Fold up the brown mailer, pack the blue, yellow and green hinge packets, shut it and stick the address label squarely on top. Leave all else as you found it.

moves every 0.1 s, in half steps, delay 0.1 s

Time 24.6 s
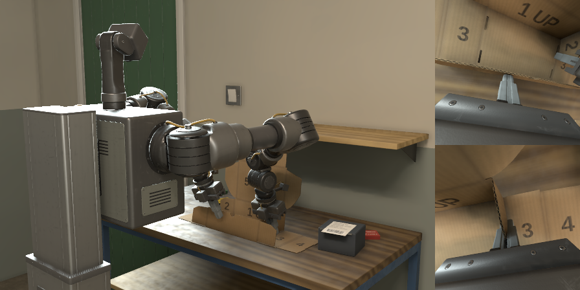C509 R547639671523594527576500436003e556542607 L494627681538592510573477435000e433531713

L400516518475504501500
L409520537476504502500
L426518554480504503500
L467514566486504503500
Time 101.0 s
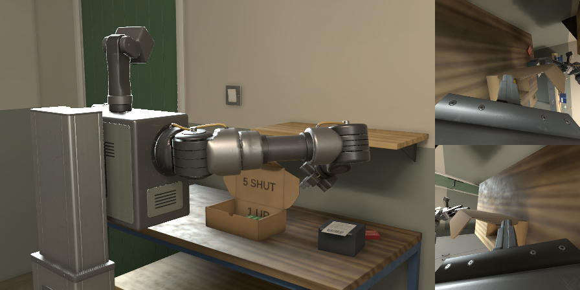C509 R569598674463557573572568484000e580543561 L502598733577557471524432430000e389545729

R483498489 L491498483
R479498488 L490498479
R476498488 L491498475
R470496488 L491498469
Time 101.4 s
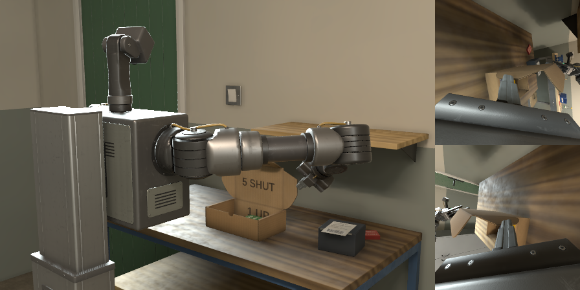C509 R566598671463557573572568484000e580543558 L500598730577557472525433430000e386545729

R464496488e503494486 L492498462
R457498490e500494492 L495498456
R455500492 L498500453
R456504494 L501504456
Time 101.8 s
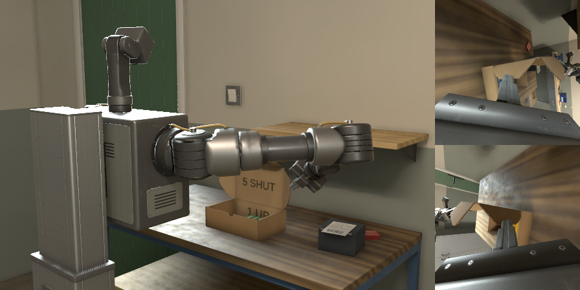C509 R558598668463557573572568484000e580542555 L498598722577557472524433430000e383546728

R459506497 L502508458
R460508501500500500500 L506508459
R459508505 L510508460
R461508509 L515508462
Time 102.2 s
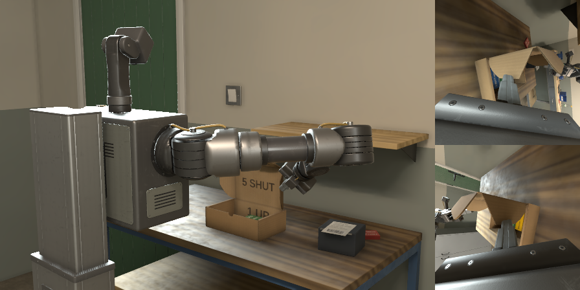C509 R549599668463557574572568484000e581543556 L499599713577557472524432430000e383547728

R463506512 L516508466
R478504509 L512506479
R497500503 L503502497
R527494487 L484494526
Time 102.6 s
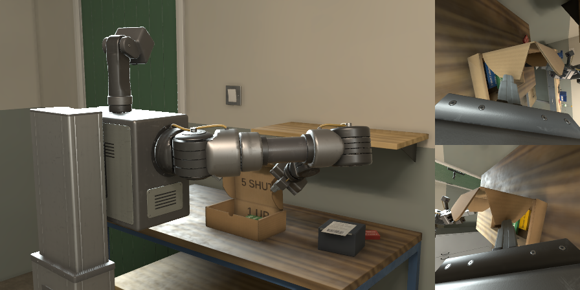C509 R545600669463557574572568484000e580544558 L501600709577557471524432430000e385548728

R553488473 L467488549e467488499
R564486465 L459484560e462482499
R564486470 L466486562
R558488512500504500500 L507488559500496500500
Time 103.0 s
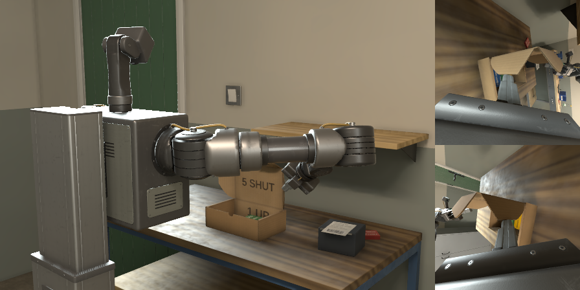C509 R557597663463557574572568484000e581543550 L493597721577557471524432430000e378546728

R545492557500508500500 L551492551500492500500
R510498576500510500500 L573498520500490500500
R480500570500510500500 L570502487500490500500
R463498547500510500500e491498547 L552498466500490500500
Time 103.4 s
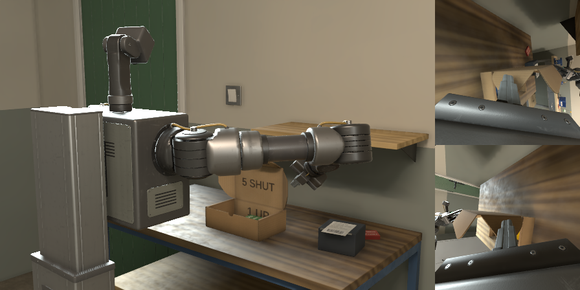C509 R561597677467557576571568480000e580543561 L506597726579557476528432432000e389546729

R462496530500510500500e494494533 L536494465500490500500
R469498520 L523496473
R476498516 L518500478
R479502499 L502502477
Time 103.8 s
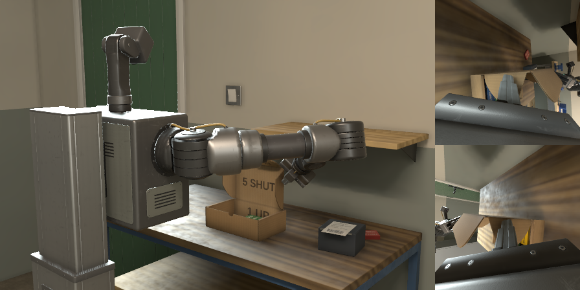C509 R555596681471557577570568476000e579542566 L511596720580557480531432433000e394546729

R474506484 L485506472
R465512470499500501500 L472512462499500501500
R460518464496500504500 L469518457494502503500
R458526463495498509500 L467528454492502506500e480504500
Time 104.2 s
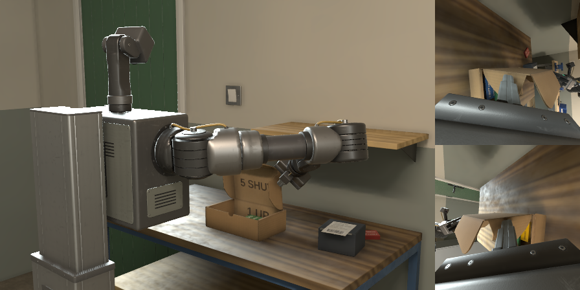C509 R550598676471557577569568475000e580543562 L506598714579557480532432434000e389548729

R458534463495498509500 L468534455492502506500
R461542465493498507500 L469542460492502506500
R464548468492498509500 L472548462492502506500
R470552474492498509500 L477552467490502507500
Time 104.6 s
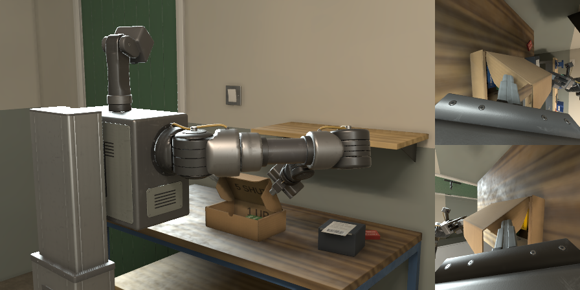C509 R543605668468559574565571472000e580547558 L500605707577559476535430438000e385550728

R473556477493498507500 L480556469490502507500
R478562482494498506500e499528501 L484560476
R483558486 L490558482497502503500
R490538493 L494538489
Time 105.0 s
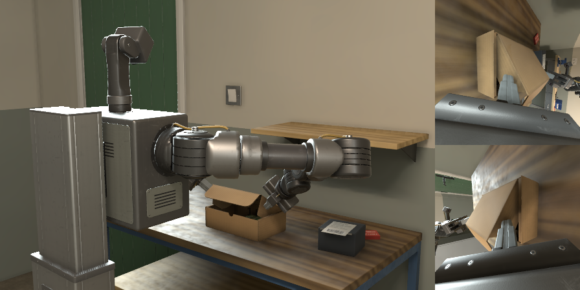C509 R538617664465560572563572470000e580553557 L496617702575560473537428441000e383557728

L498516493499500501500
hold
hold
R518488487 L485488519
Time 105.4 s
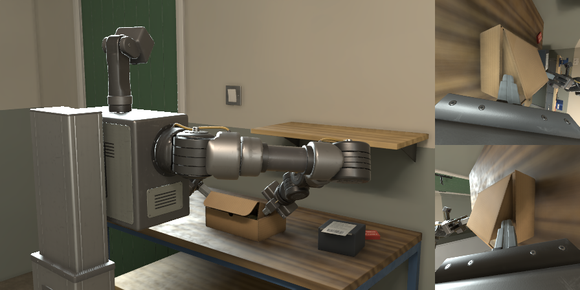C509 R538618663465560572563572470000e580554557 L495618702575560474537428441000e384558728

R538472475497500500500 L474474542500500503500
R535444472494504500500 L497470564503494508500e504458504
R518422478490510499500 L533472576506490517500e550452506
R505410486487512499500 L560478582508486524500e586452505
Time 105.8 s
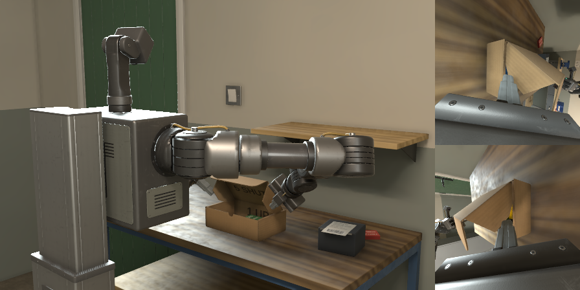C509 R544607659467563571562571466000e581546551 L495613713572565477543432441000e385551728

R501402490486514497500 L572480581508484527500e606450499
R496400493486514497500 L578484566512484531500
R486408497486514497500 L579488539516486532500
R465434516490506496500 L579500493519492535500
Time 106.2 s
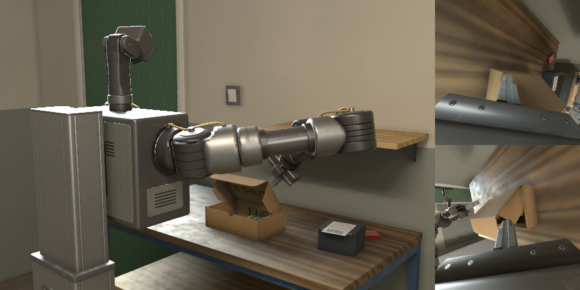C509 R543587657476570567559566453000e580530552 L511609727559580490562447442000e410540726

R446466536494498494500e483454567 L575510450521500536500
R436492549497492494500e482470580 L571516432523502536500
R433500555500488494500e480482581 L568518429522502535500
R435504554501488496500e478492581 L550532445516502527500
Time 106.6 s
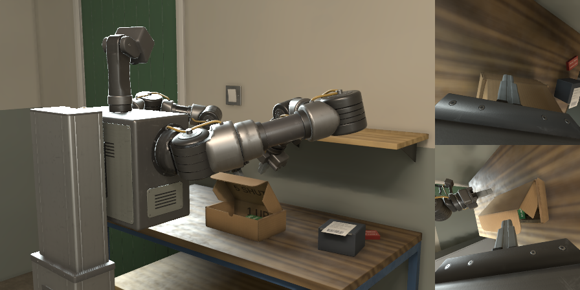C509 R531583667476573564563562454000e576523567 L527612715536593502572473436000e441533712

R433506552501488496500 L530550463510502518500
R429506554500488494500 L512558484
R428506558500488494500 L503554497503500503500
R429506557501490493500 L499532501
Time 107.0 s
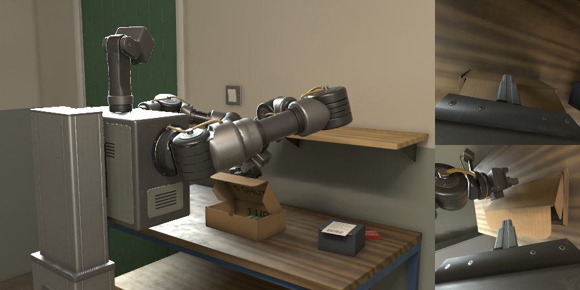C509 R517585678473574562569560459000e570522584 L531622710528596507574483435000e452538705

R436506549501490493500e460494573
R462502528e474490542
R487500510
hold
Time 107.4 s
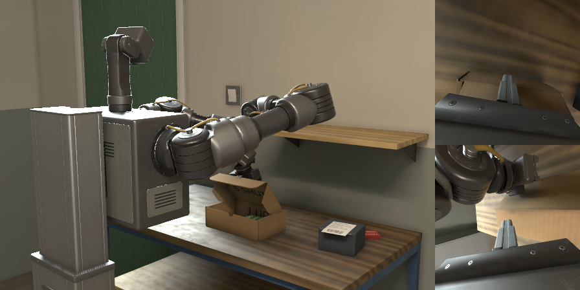C509 R508586685472574561573558463000e564521594 L531624710528596507574483434000e452539705

hold
hold
R497498500
hold
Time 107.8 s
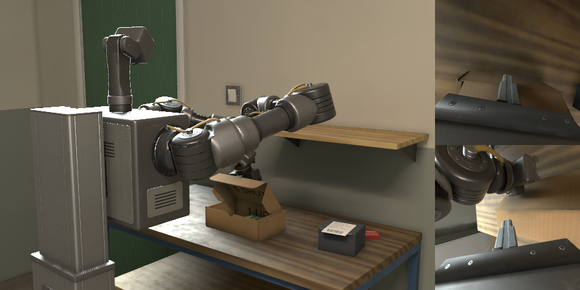C509 R508585685472574561573558463000e564521594 L531624710528596507573483434000e452539705

R499498499500498500500
hold
hold
hold
R493516490
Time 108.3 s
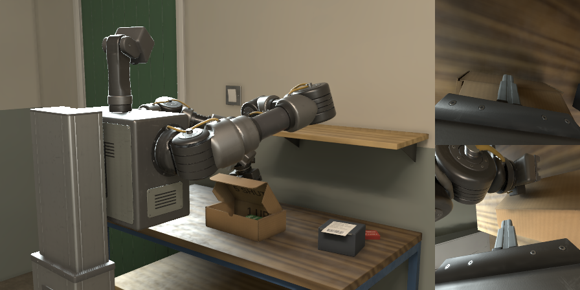C509 R508585685472574561573558464000e564521594 L531624710528596507573483434000e452539705

R487532482
R488538486
R496536496
R499536499
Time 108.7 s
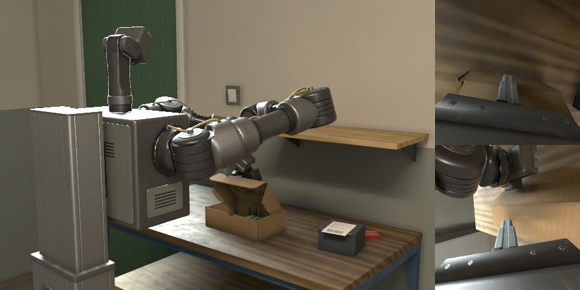C509 R506591682472574561573558464000e565526595 L531624710528596507573483434000e452539705

R496536496
R494536492
R493534490
R494536492
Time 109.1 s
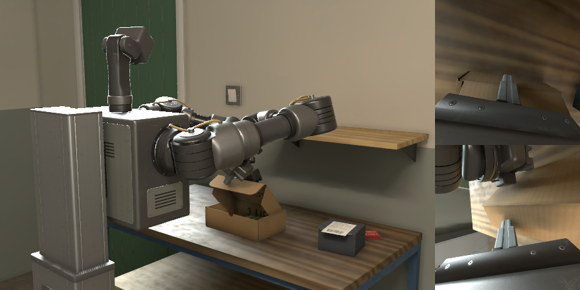C509 R505599681472574561573558464000e566531595 L531624710529596507573483434000e452539705

R496538493
R497536497
R500536500e499524507
R507532507e500516503
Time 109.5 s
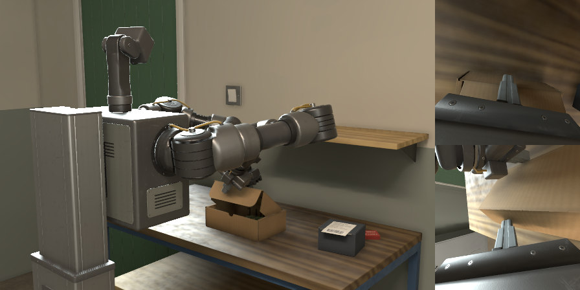C509 R504606680472574561573558464000e566537596 L531624710529596507574483434000e452539705

R512528511
R509524508
R503524503
R497526497
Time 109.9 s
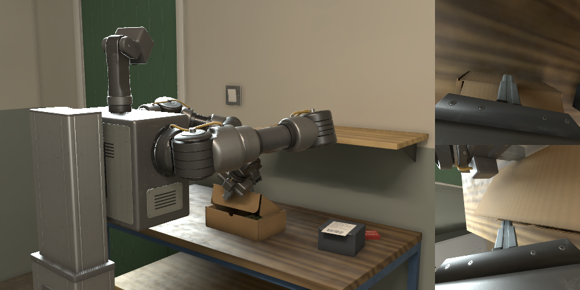C509 R505611681471574561573558464000e566540596 L531624710529596507573483434000e452539705

R493530493
R490534490
R490532490
R493522493
